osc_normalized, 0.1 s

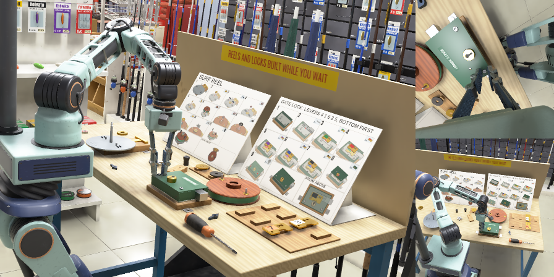R 285 -148 933, 0 0 -100, -98 21 0, 17. Base. Camera -475 -1557 1480, 53 81 -27, 85 -52 9

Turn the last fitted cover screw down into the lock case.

[-0.005, 0.003, 0.004, -0.002, 0.000, 0.345, 0.75, 0.000, 0.000, 0.000]
